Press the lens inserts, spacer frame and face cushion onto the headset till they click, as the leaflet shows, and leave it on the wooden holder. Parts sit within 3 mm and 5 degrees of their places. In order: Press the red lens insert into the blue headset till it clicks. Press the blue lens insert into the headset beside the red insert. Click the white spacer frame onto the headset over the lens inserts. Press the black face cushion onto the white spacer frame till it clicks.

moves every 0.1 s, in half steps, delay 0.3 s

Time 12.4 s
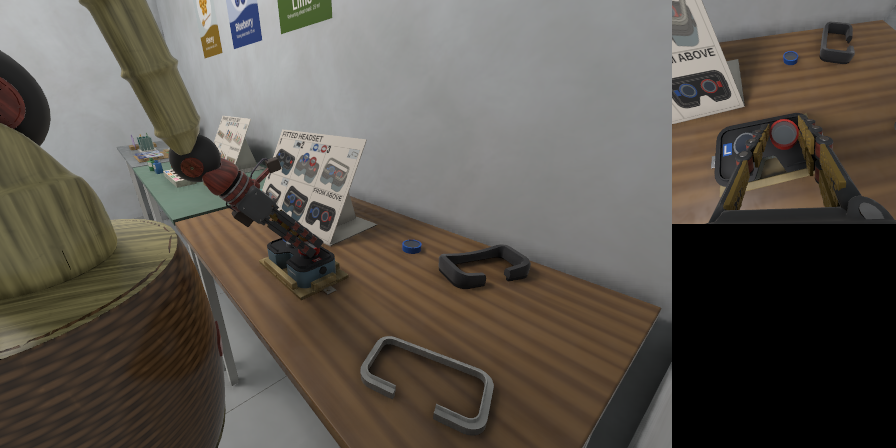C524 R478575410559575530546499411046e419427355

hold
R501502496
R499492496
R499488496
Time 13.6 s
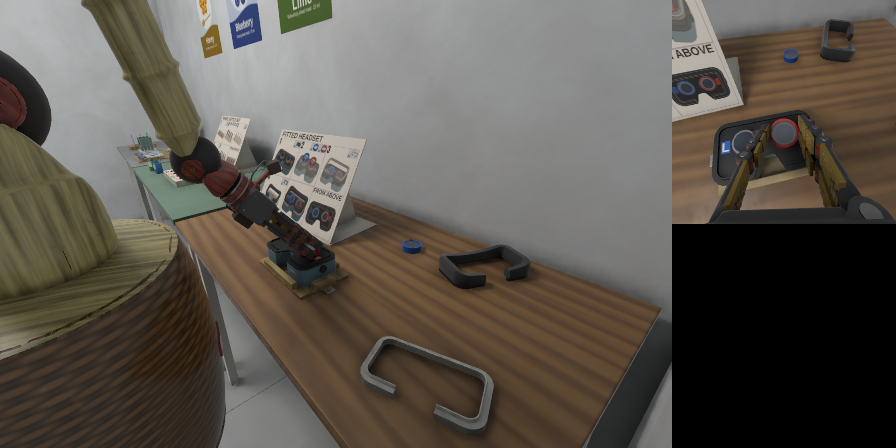C524 R478576410559575530546499411046e419427355

hold
R498494498
R500474498
R504456501
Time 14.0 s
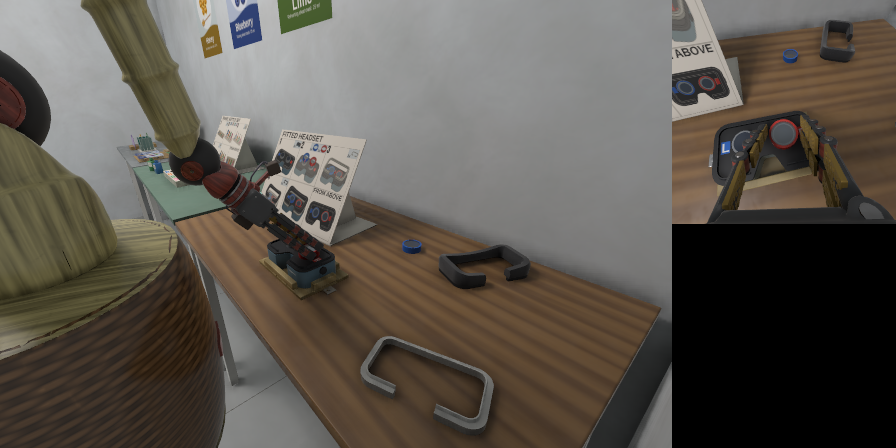C524 R478576409559575530546498411057e419427355

R531452511500504500500
R563464523500506502500
R588482533500508502500
R596494536500508500500
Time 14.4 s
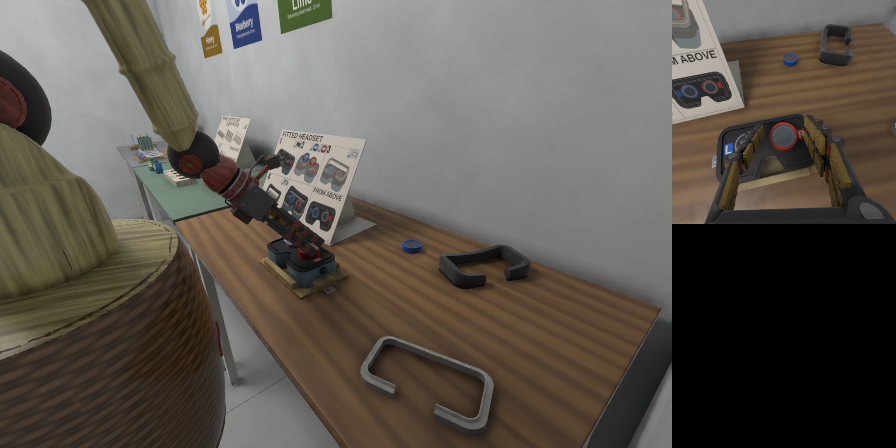C524 R478572409560575530546498411066e418424353

R596502534500508500500
R596502534502508498500
R596506534502510498500
R596510534500510498500
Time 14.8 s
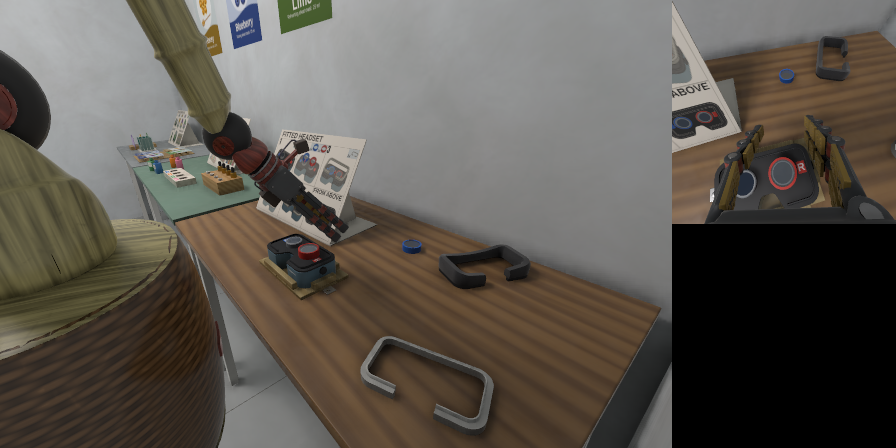C524 R494568416560576527542498409066e425423358

R596514536500508498500
R594518534502508498500
R588522531502508498500
R579524528502508500500
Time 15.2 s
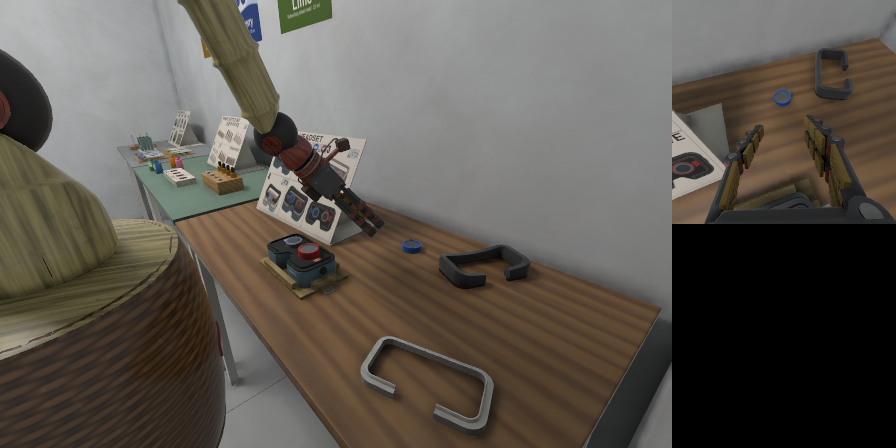C524 R515570423561575523536499407066e437428367

R563530523500506500500
R550532519500506498500
R531532511
R516526504502502498500
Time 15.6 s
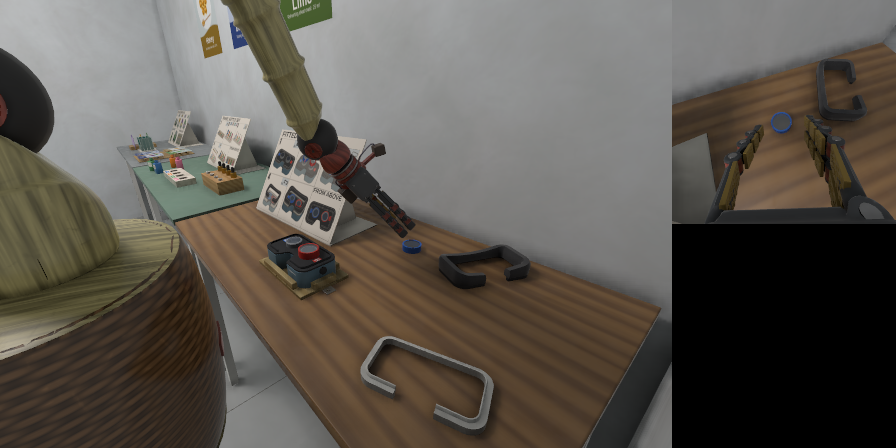C524 R534575430562576520531499405066e450435376

R504514499
hold
R498496500
hold
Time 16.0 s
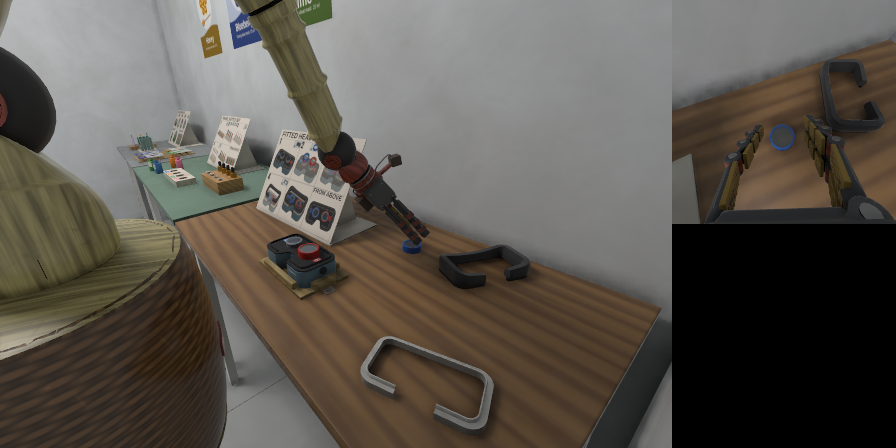C524 R542582434563576518528499404066e456442381

hold
hold
R498512500
R500528502500502502500
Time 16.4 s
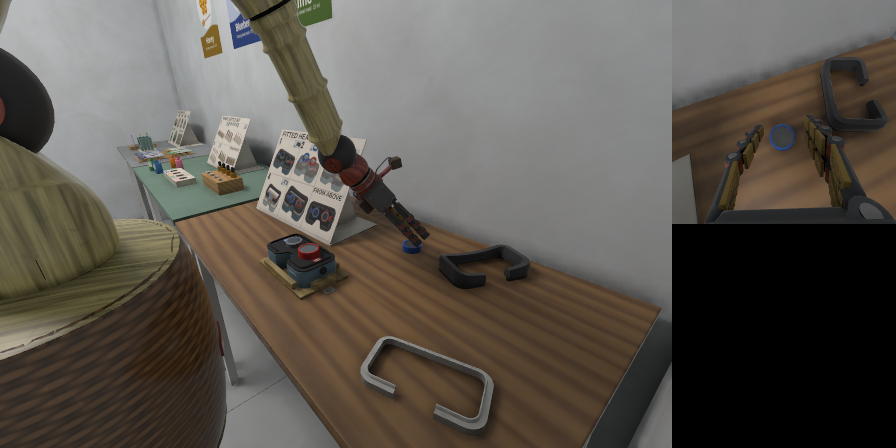C524 R542583434563575518528500404066e456443381

R498532502
R500522500
R499512496
R499504496
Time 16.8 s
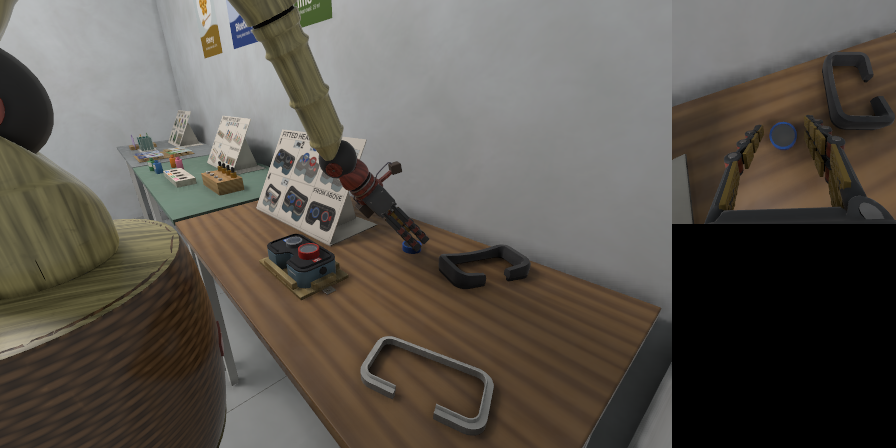C524 R542587434563576517527499404066e458446382

hold
hold
hold
R498498498502500500470
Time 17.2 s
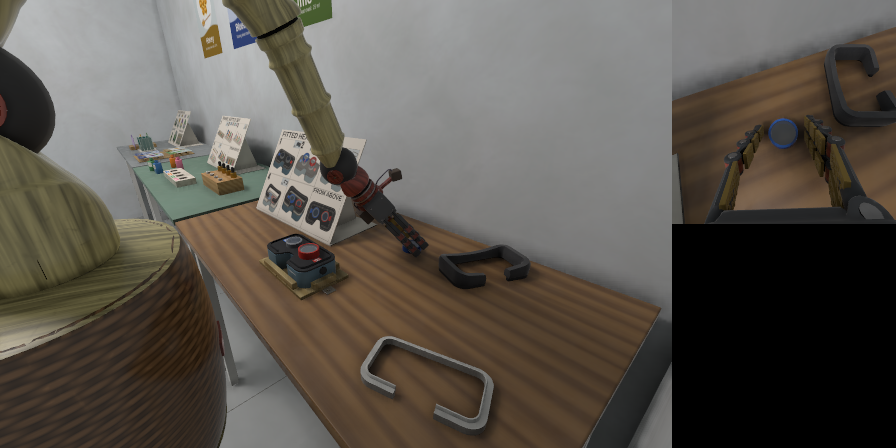C524 R542590434563576517527500404066e458449383

hold
hold
hold
hold
hold
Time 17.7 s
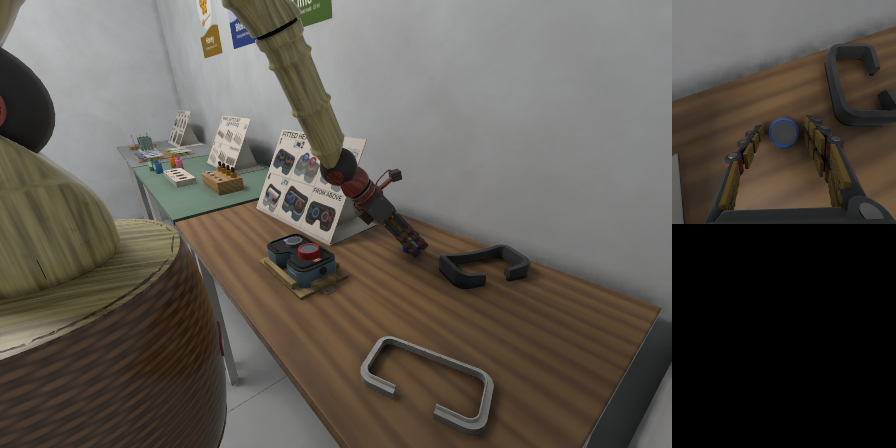C524 R542590435563576518527500404063e458449383

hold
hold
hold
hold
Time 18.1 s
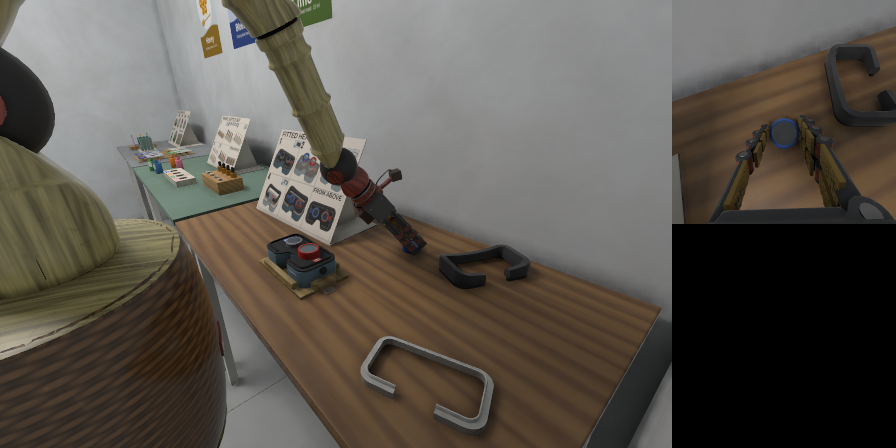C524 R542590435563576518527500404046e458449383

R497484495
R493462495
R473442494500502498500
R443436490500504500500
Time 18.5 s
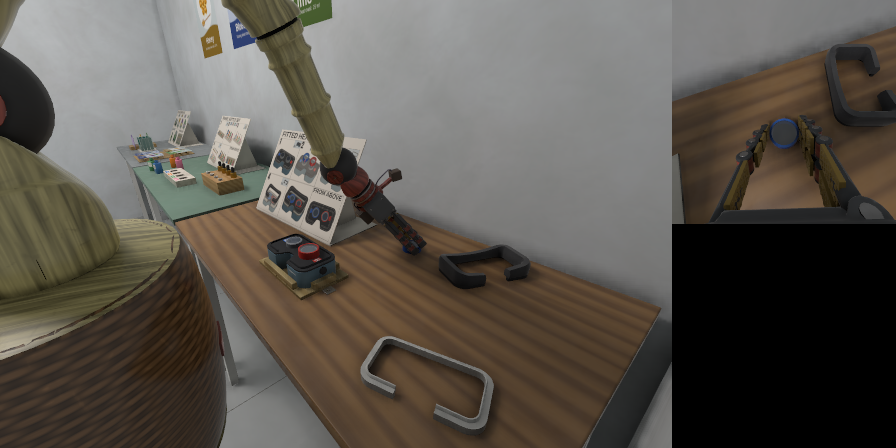C524 R542590434563576518527500404046e458449383

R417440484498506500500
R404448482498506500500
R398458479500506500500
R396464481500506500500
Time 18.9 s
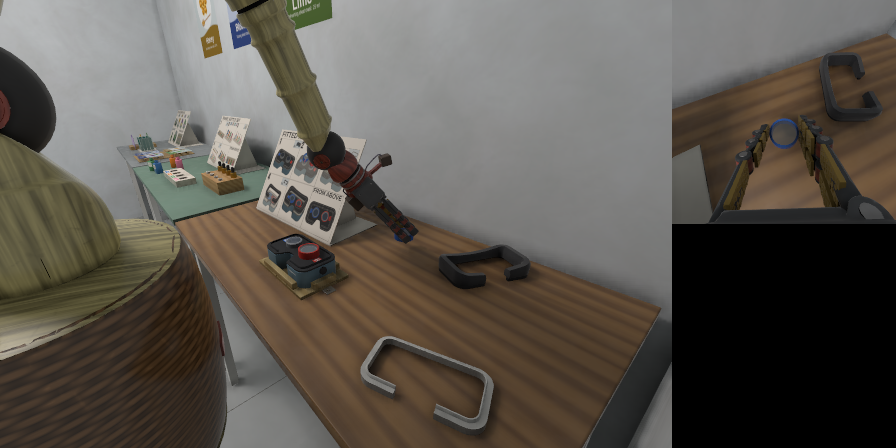C524 R534579433563575518526501403047e453440381

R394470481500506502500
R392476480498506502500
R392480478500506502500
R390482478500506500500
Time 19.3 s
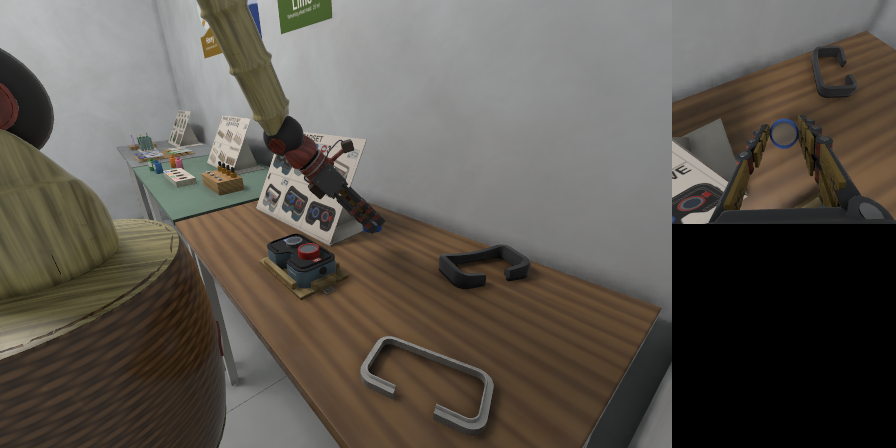C524 R513571430565575515522501402046e440429377

R392484478500506500500
R396488481498506500500
R406496482498506502500
R417504484500504502500
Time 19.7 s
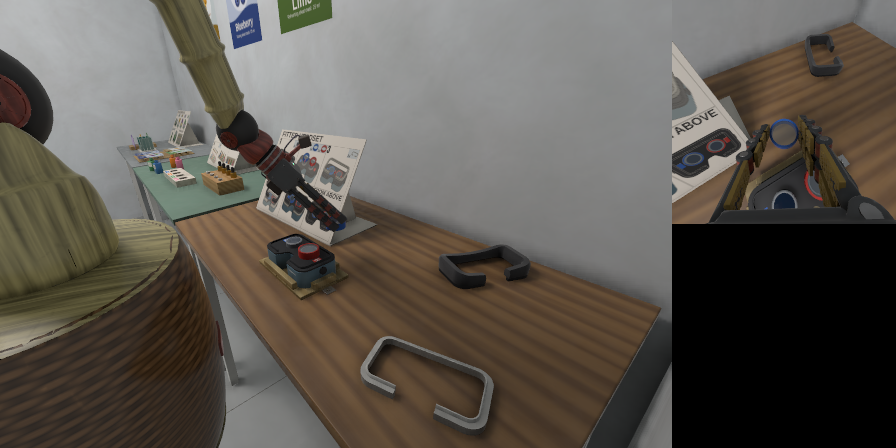C524 R490567426565575513518501402046e427423375

R437510487500504502500
R459518490
R479518493
R490510497
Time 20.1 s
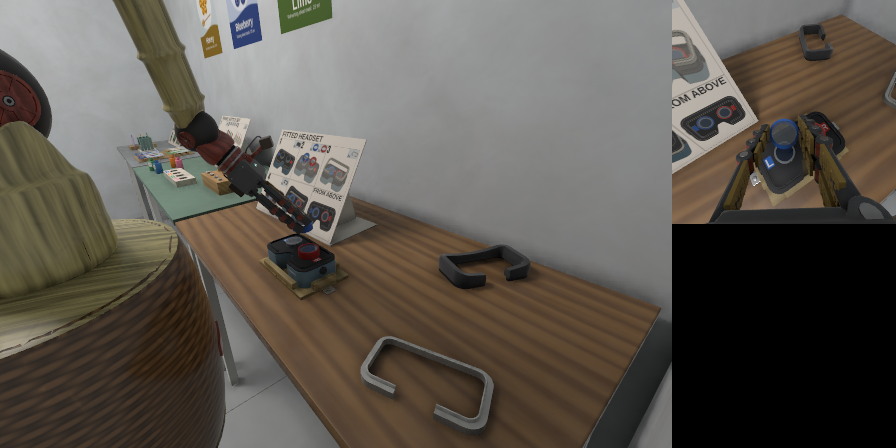C524 R472567423565575510515501401046e418420374

hold
hold
hold
hold
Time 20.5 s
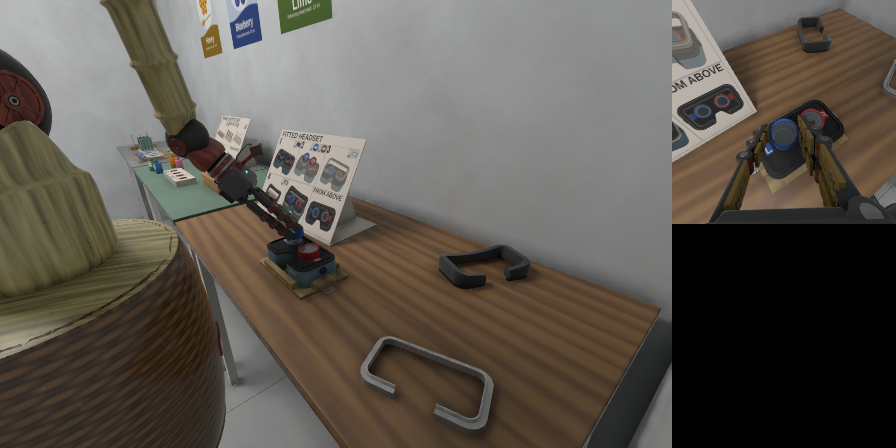C524 R468570423565575509514500401046e416422377

hold
R498498498
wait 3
R500504498500500502500
R500510500497500504500
R500516500
R498518500
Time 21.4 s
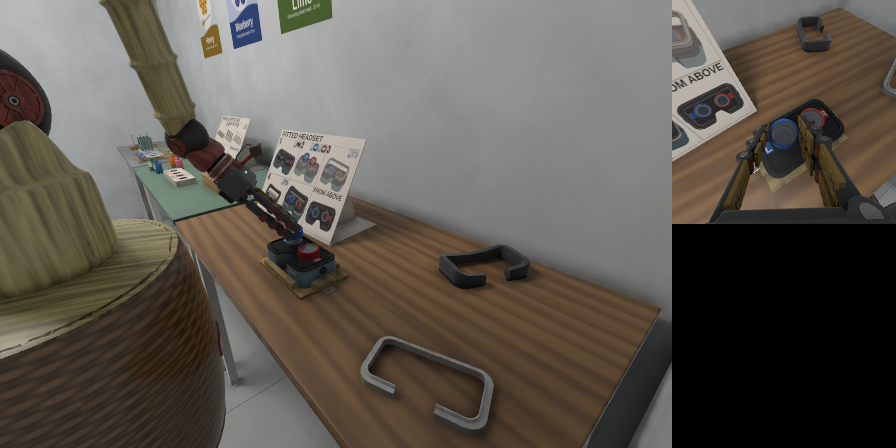C524 R468570423565575509514500401046e415422377

R499518496
R499514496
R501512496
R503514496
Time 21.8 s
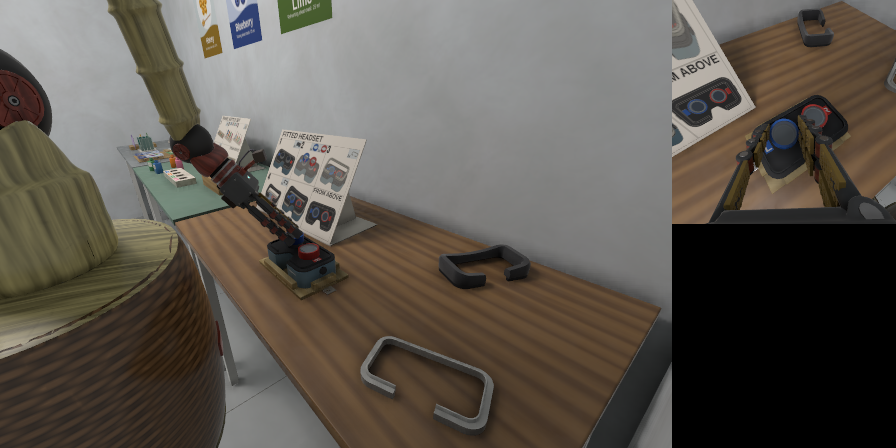C524 R468574423564577508514499401046e416424380

R503514496
R505520497
hold
R505516497
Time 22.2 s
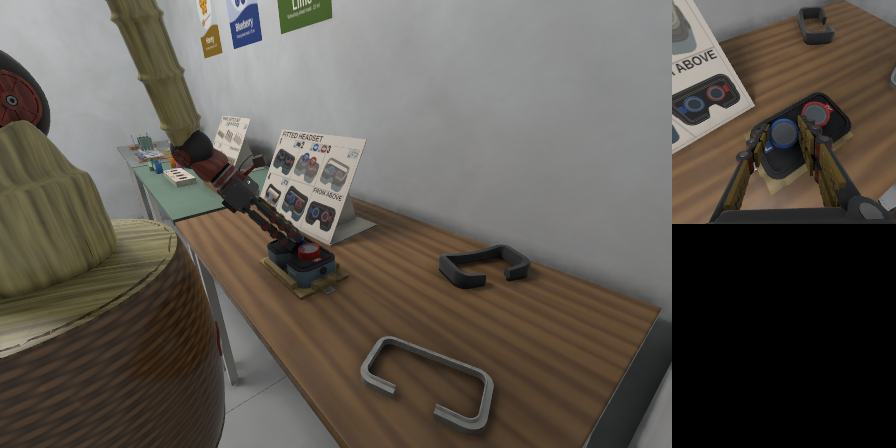C524 R468576423564576508514499401046e417426381

R503506496
R501496496
R499492496
R499490496
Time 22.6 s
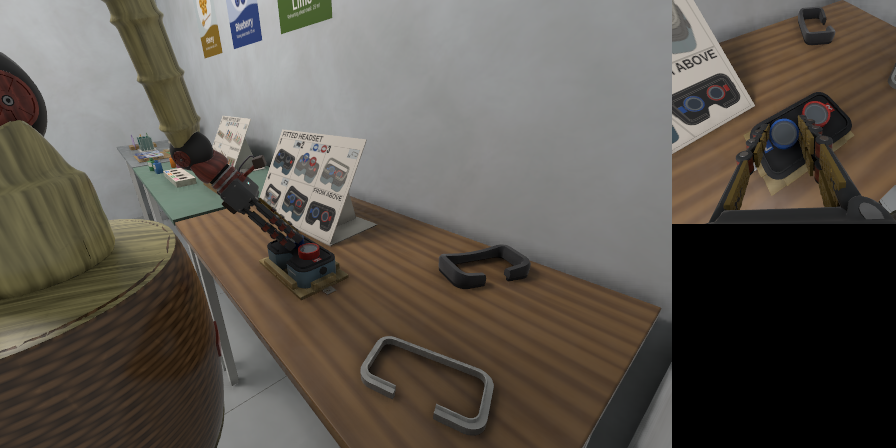C524 R468577423565576509514499401046e417427382

R499490496
hold
hold
hold
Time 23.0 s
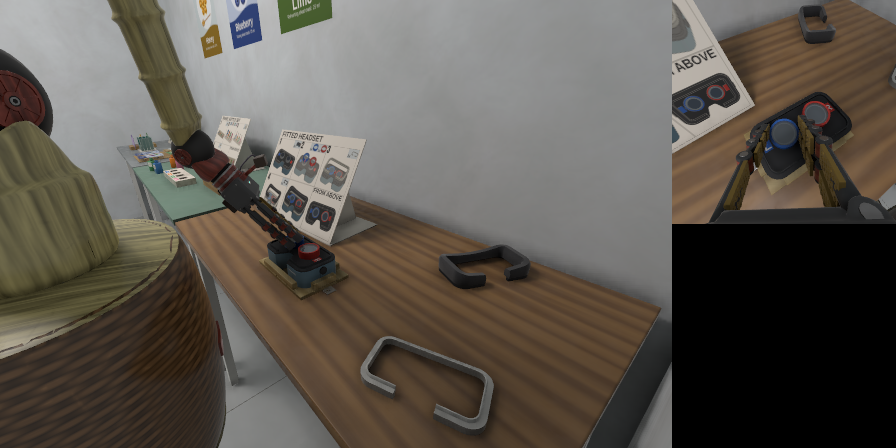C524 R468577423563577509514499401046e417426381

R498496498498502498512
R498498498
hold
hold
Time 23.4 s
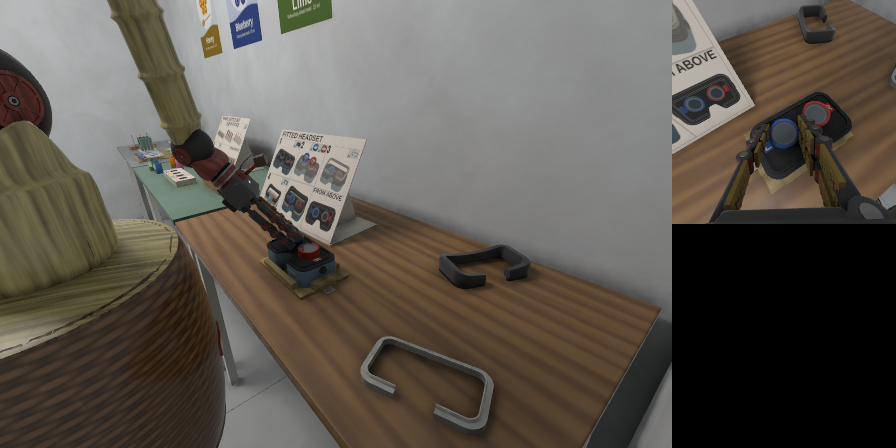C524 R468576423563577509514500401046e417426380

R501496496
R499496496
R498490498
R498480498
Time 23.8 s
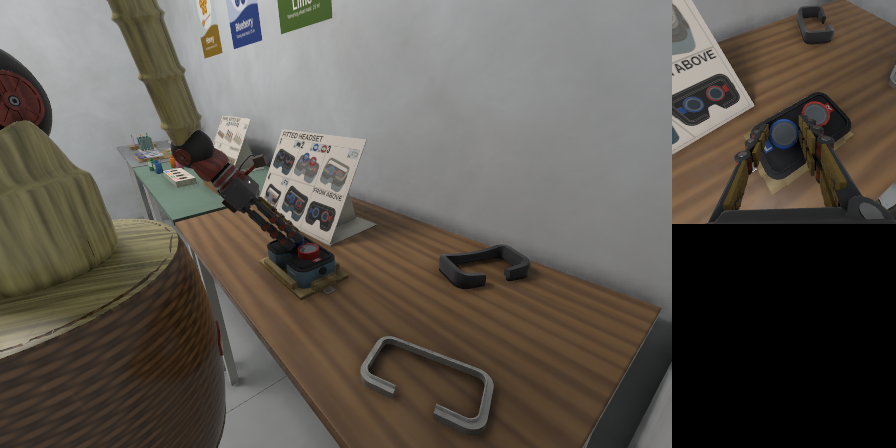C524 R468576423564576508513499401051e417426381

R500468498
R500464498
R500472498
hold
